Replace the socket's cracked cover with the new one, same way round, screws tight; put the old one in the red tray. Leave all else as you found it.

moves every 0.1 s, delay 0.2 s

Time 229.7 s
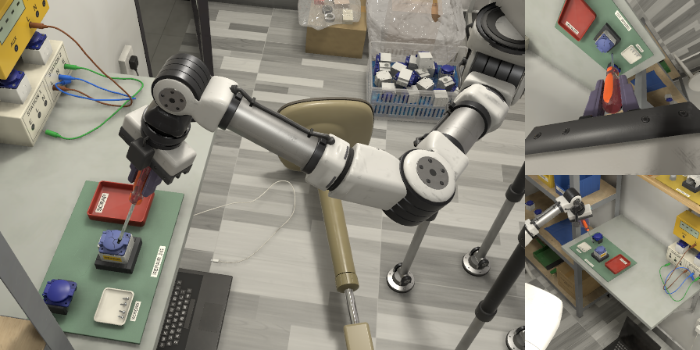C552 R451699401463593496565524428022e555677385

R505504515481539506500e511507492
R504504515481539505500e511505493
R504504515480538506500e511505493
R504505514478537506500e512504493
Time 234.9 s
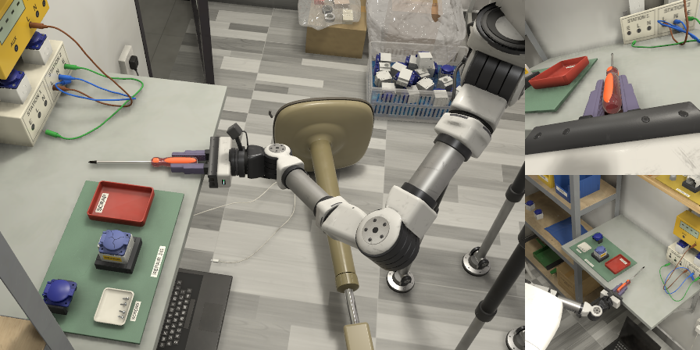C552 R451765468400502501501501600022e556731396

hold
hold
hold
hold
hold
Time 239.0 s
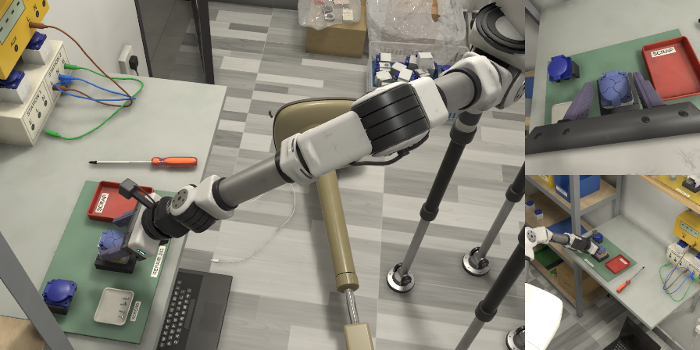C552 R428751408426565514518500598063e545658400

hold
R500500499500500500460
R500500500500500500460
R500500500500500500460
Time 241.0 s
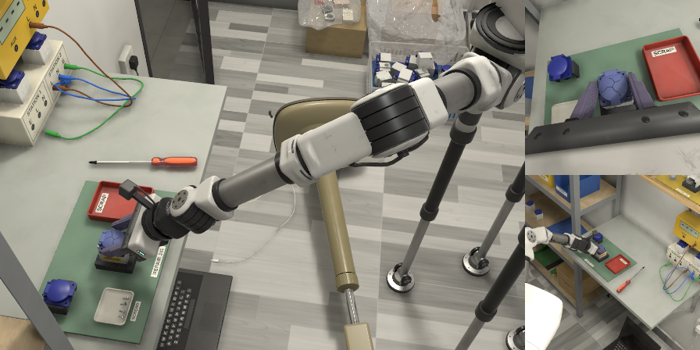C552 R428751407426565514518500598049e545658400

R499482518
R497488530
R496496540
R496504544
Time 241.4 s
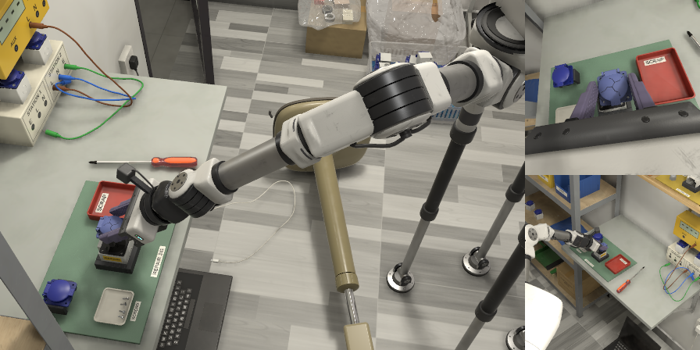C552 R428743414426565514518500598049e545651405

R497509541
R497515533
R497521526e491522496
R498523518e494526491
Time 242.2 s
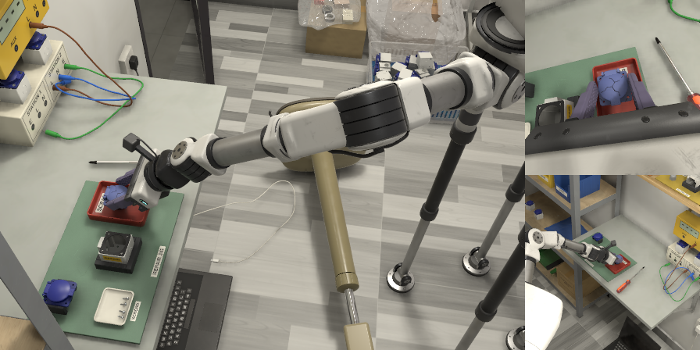C552 R425755436425565514518500598049e539663404

R500501500e500502499
hold
hold
hold
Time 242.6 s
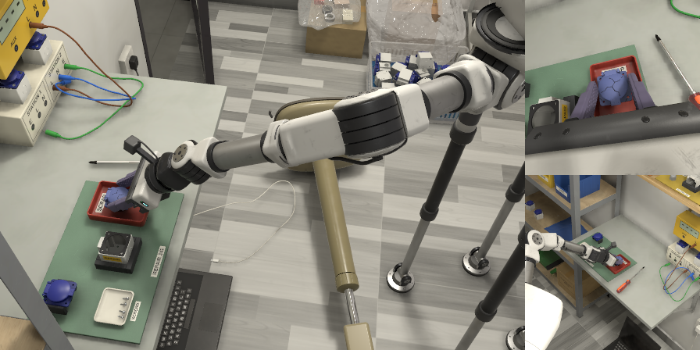C552 R425755436425565514518500598049e539664404

R500502500
R500504500
R500505500
R500505500
R500505500
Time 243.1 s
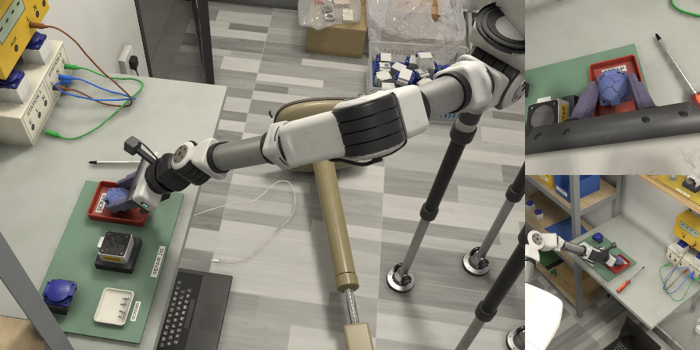C552 R425756436425565514518500598049e539665404

R500500500
hold
hold
hold
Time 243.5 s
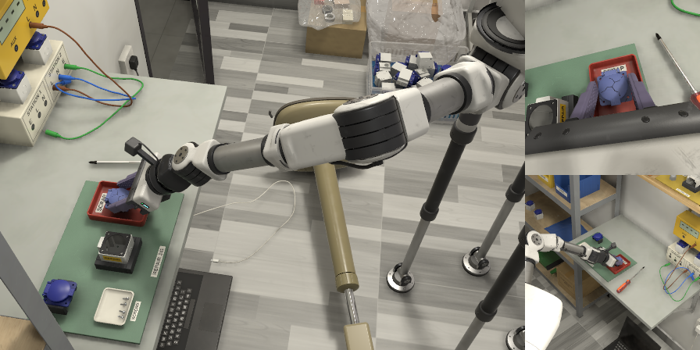C552 R425757436425565514518500598049e539665403

hold
hold
R500500500500500500517
hold
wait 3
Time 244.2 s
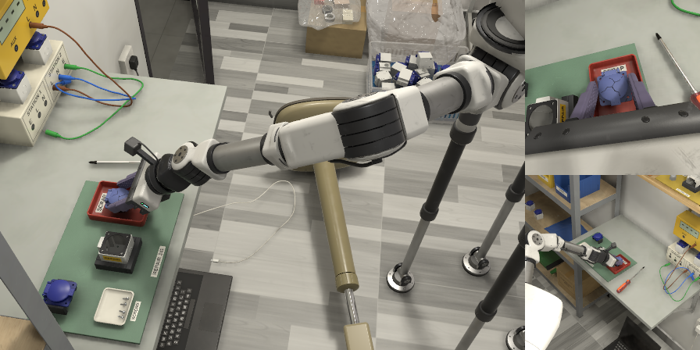C552 R425757437425565514518500598058e539665403

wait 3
R500495500500500500503
R500489499
R499481495
R497477488
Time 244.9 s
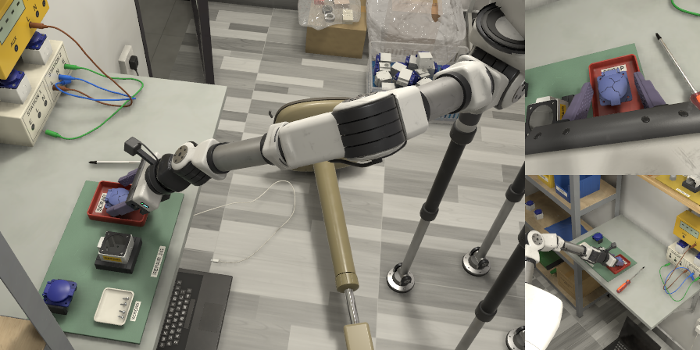C552 R425755436425565514518500598066e539663404

R493477475500500502500
R489481464501500504500
R486488451501499507500
R483493446502499510500
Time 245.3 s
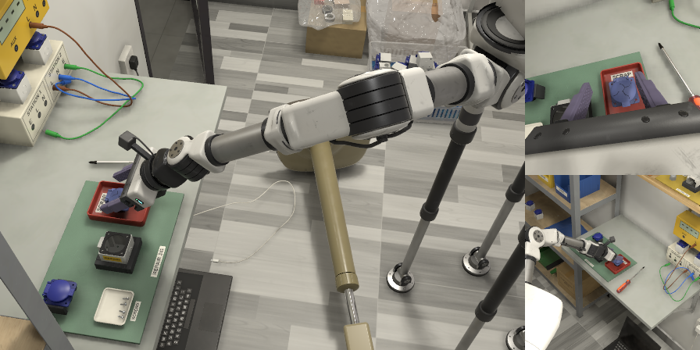C552 R423747429424564514518500598069e541657405

R483496442502500511500
R483497442502500512500
R484499445502499511500e505539483
R485503448502499510500e500536492
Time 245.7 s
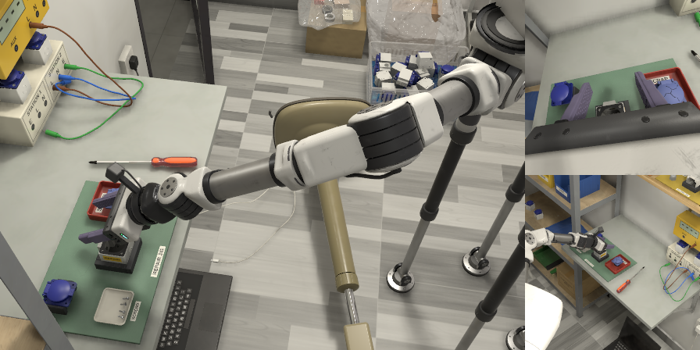C552 R418744410418555515518500598069e545666397

R487507457501500507500e494529501
R491513465e491528504
R493512477500500502500e493523505
R496510485500499501500
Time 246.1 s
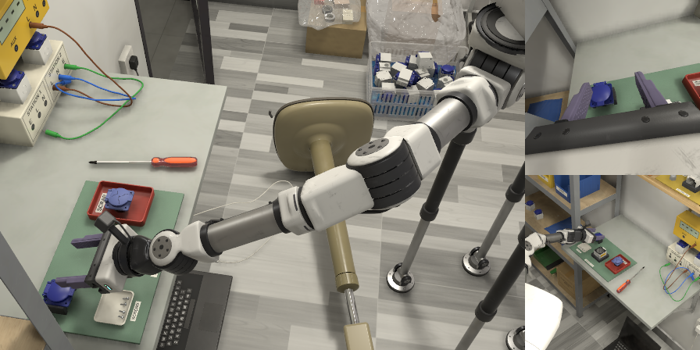C552 R411746388411543516518500598069e544683394

R498505494
R499501497
hold
hold
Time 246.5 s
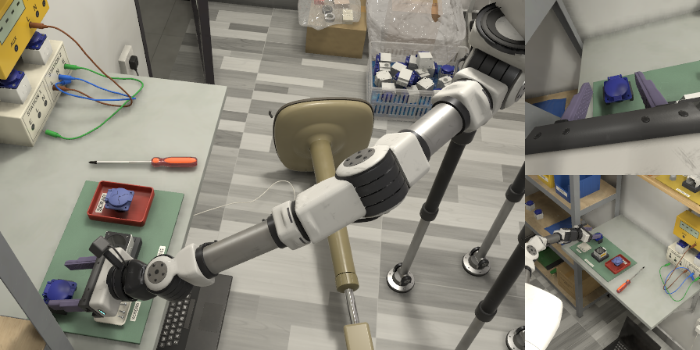C552 R410749383411542516517500598069e542687395

R498504501500500500495
R495507502
R492511503
R491513503e492519509
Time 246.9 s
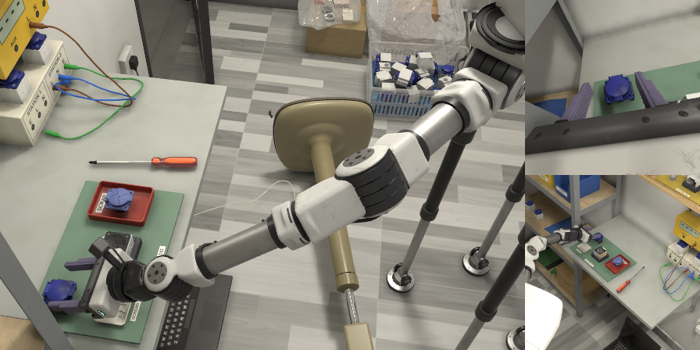C552 R409749382411542516517500599069e542688395

R493513502e496521506
R496512500500499500500
R498508499
R500506500
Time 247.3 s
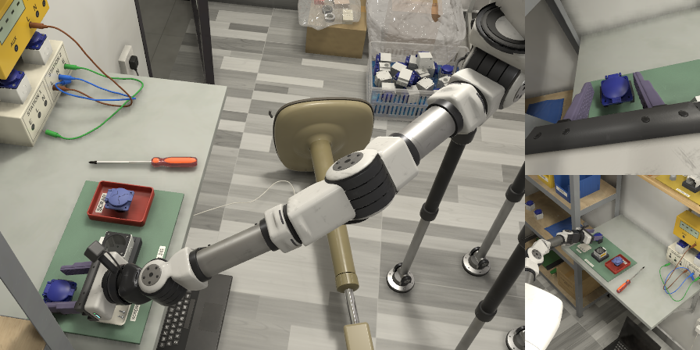C552 R406754384411542516518500598064e539695398

hold
R500501500
hold
R500500500500500500460
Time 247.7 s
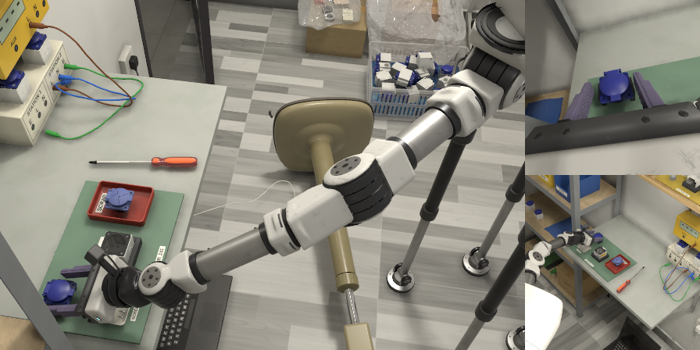C552 R406757384411542515517500599064e538697399

R500500500500500500460
R500500500500500500460
hold
hold
R500500498500500500460
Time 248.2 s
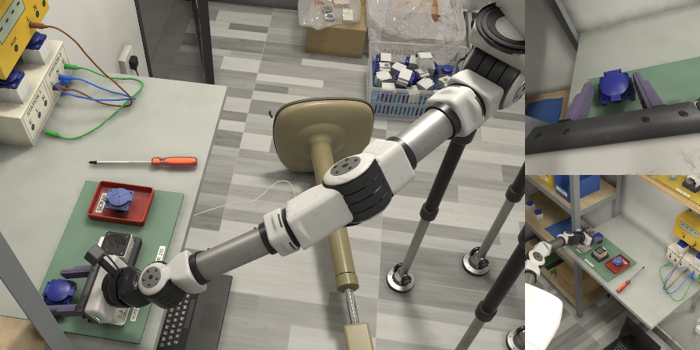C552 R406757384411542515517500599049e538697399

R500500499500500500490
R500500499500500500490
R500500499500499500490
hold
hold
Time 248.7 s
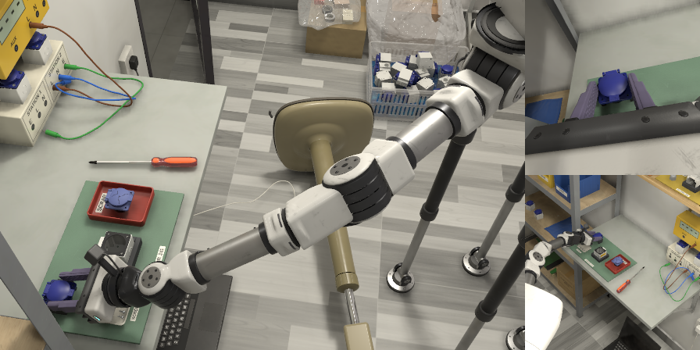C552 R406757384411542516517500598049e538697399

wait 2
R500498499
R500494499
R501485499
R502476501
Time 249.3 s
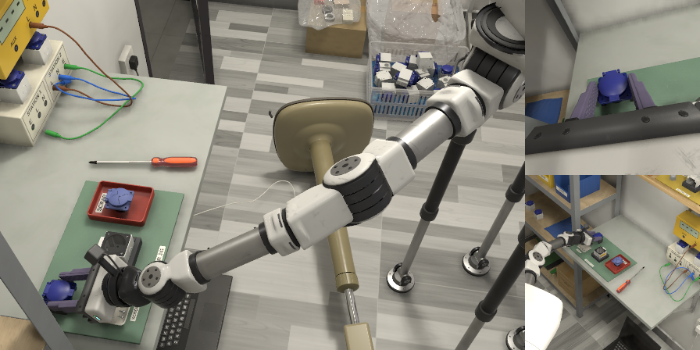C552 R406757384411542515517500599049e538697399

R507471507
R513471515500501500500
R521476523
R529484530
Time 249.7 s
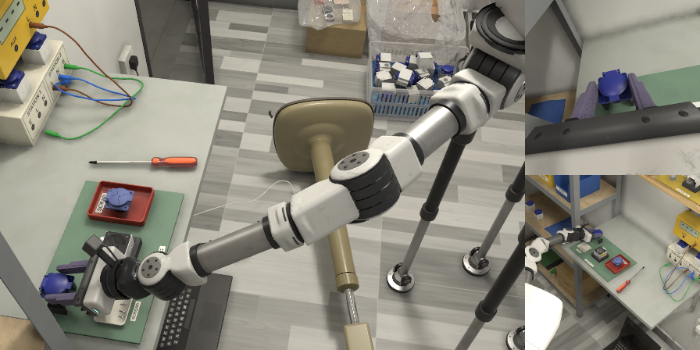C552 R408747385410542514516500599049e544686393

R534493535
R535498536
R530503532
R524505525500500500500
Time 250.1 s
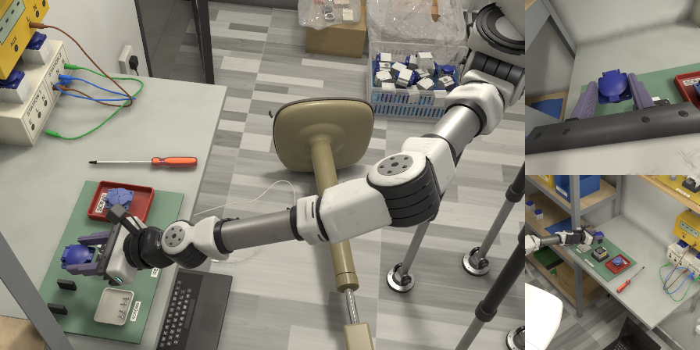C552 R420742398411542515516500599049e558681383

R515506516
R508505509
R503503504
hold
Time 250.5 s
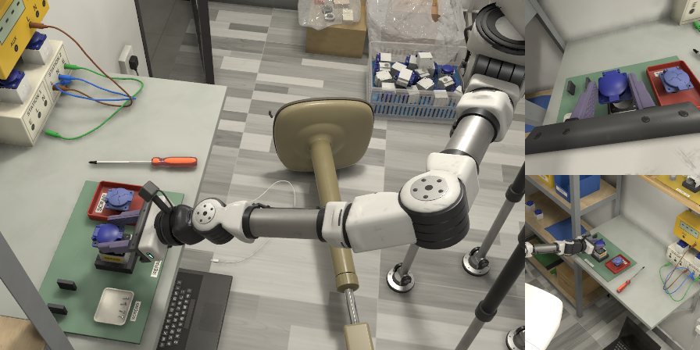C552 R428743407410542515516500599049e564685379

hold
hold
R500502500
R500503500
R500504500
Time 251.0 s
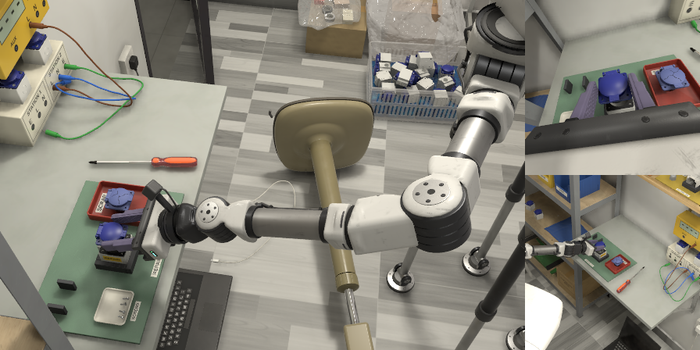C552 R429744407411542515516500599049e564685379

R500505500
R500506500
R500506500
R500506500
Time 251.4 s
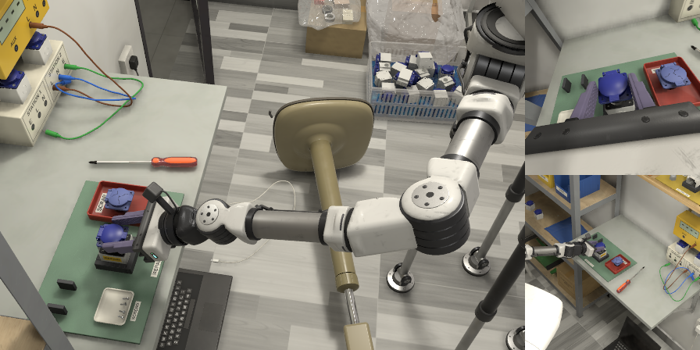C552 R429746407411542515516500599049e564687379

R500506500
R500506500
R500504500
R500503500
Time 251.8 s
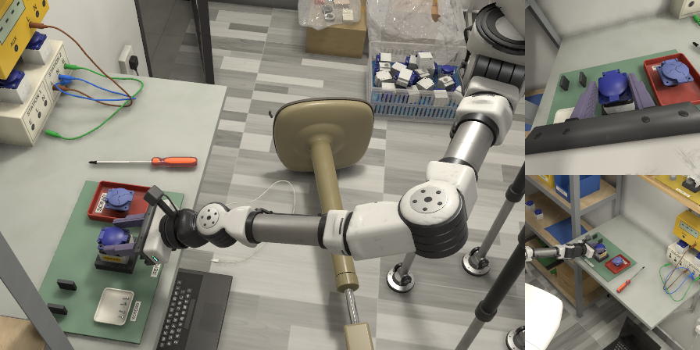C552 R429749408411542515516500599049e564690379

R500502499
R500503499
R500504500
R500506500
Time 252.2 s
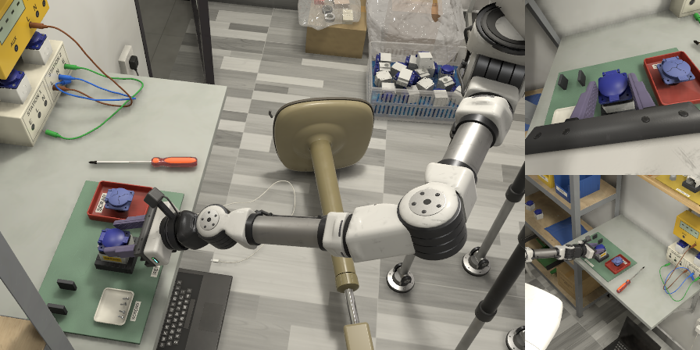C552 R429750407411542515516500599049e564691379

R500507499
R500500499
hold
hold
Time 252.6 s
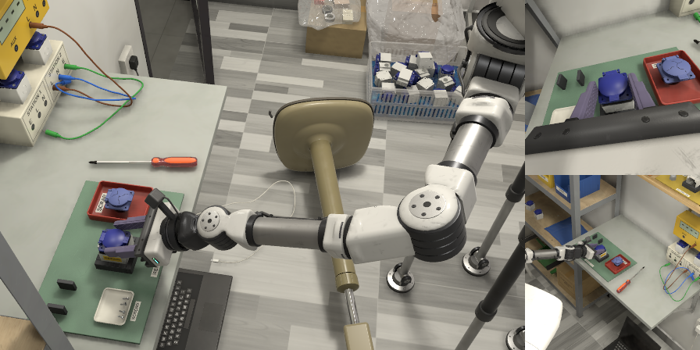C552 R429750408410542515517500599049e564692379

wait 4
R500501499
hold
R500502499
hold
hold
hold
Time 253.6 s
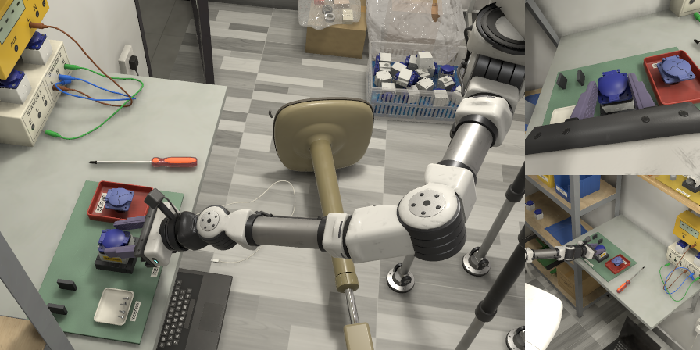C552 R429750408410542515517500599049e564692379

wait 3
R500503500
R501502499
R501502498
R500502497
R499503498
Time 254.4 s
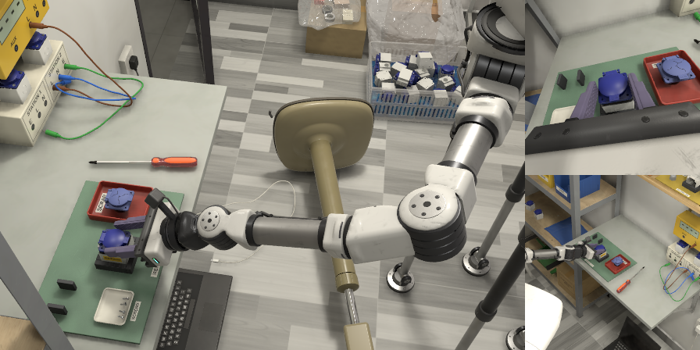C552 R429750408410542515517500599049e564692379

R499503498
R498502497
R498502498
R497503499
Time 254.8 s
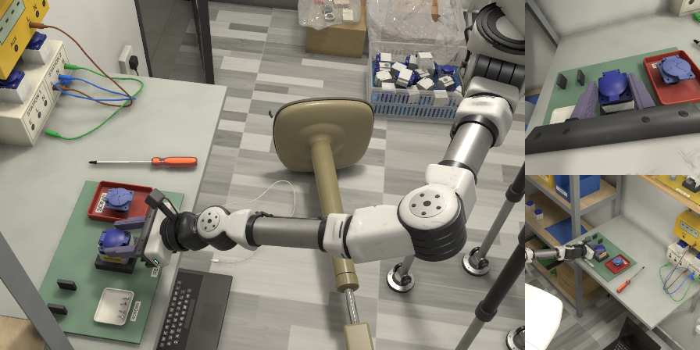C552 R429750408410542515517500599049e564692379

hold
R499502500
R500502501
R501502502
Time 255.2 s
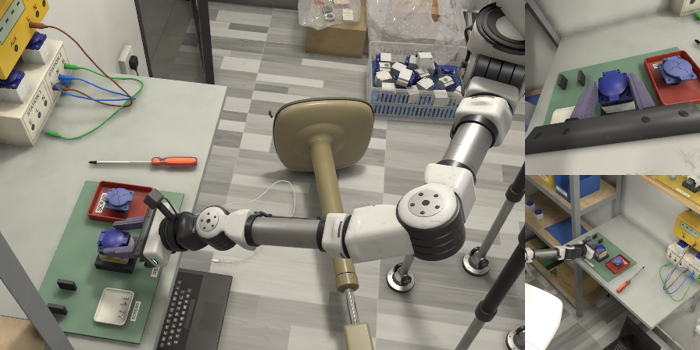C552 R428750408410542515517500599049e563692379

R502502503
hold
R503502500
hold
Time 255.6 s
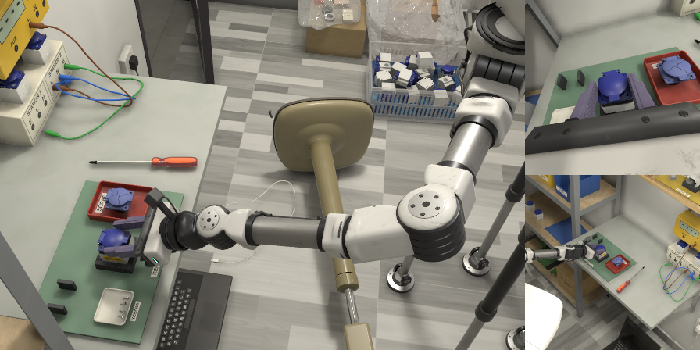C552 R429750408410542515516500599049e564692379

R502502499
R501503499
R502503498
R502503497
R501502496
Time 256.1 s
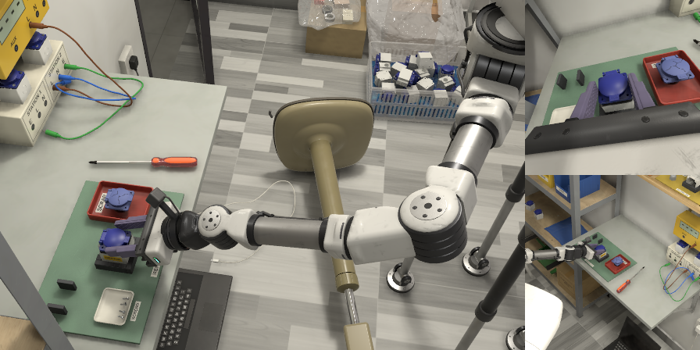C552 R429750408410541515516500599049e564693379

R501503495
R501503496
R500503497
R499503498
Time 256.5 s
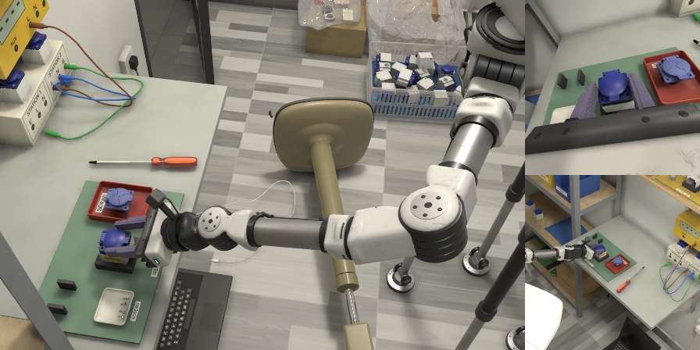C552 R429750408410541516517499599049e564692379

hold
R499502499
R499502500
R499502499
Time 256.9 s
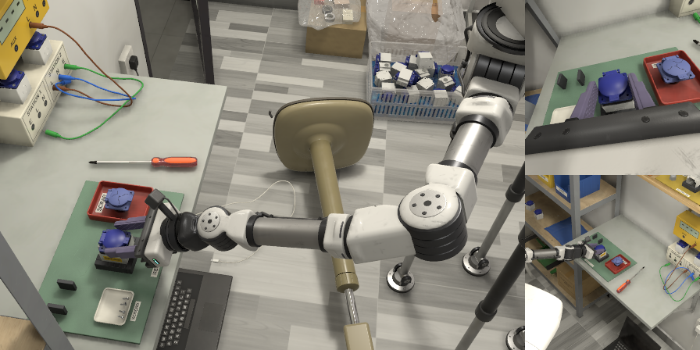C552 R429750408411542516517499599049e564691379

R499502497
R498502498
hold
R497502498
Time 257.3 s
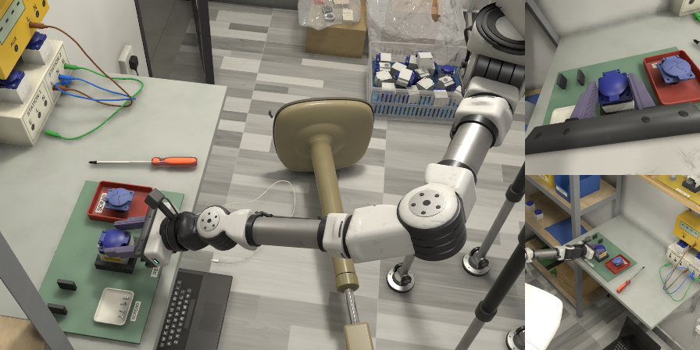C552 R429750408411542516517499599049e564691379

hold
R497502500500500499500
R498502501
hold
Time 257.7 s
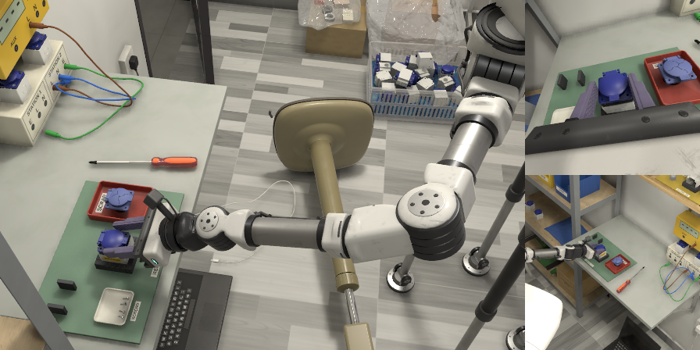C552 R428750407410542515517500599049e563691379

R498503502
R499503504
R499502504
R499502505
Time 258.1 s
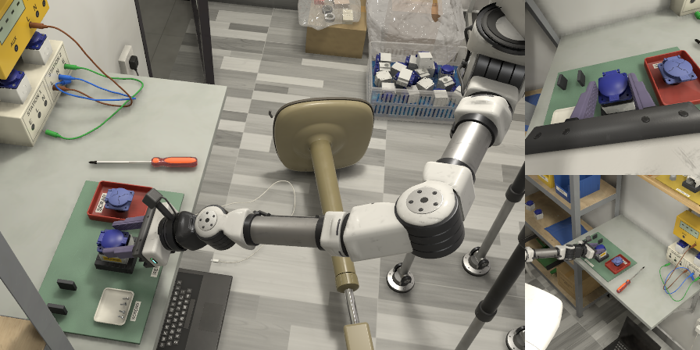C552 R428750408411543515517500599049e563690379

R500502504
R500502505
hold
R500500501
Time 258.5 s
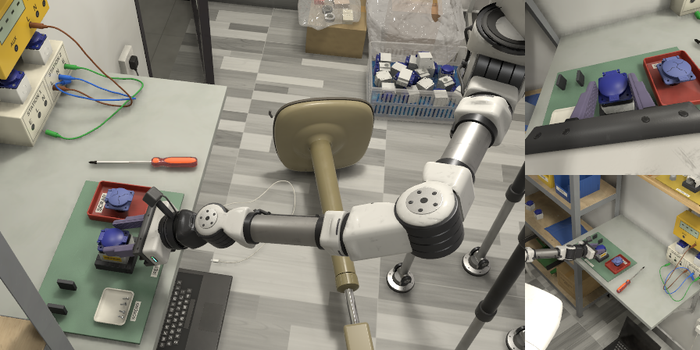C552 R428751408411543515516500599049e562691379

R500501500
R500502500
R500503500
hold
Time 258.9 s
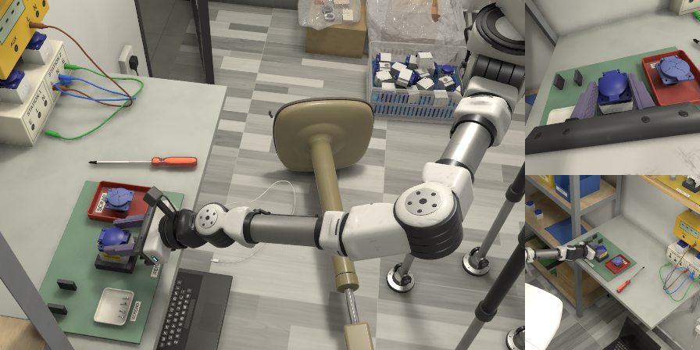C552 R428751409411543515517500599049e562691379

R500502500499500500500
R500502500
R500503501
R500503501500500500500
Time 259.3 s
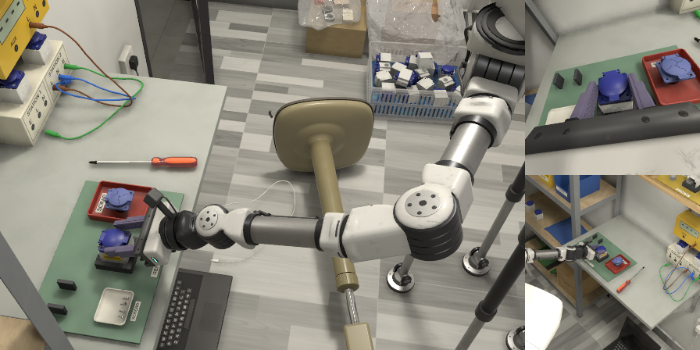C552 R428752409411543515516501599049e563692379

hold
R500503500500499500500
hold
hold
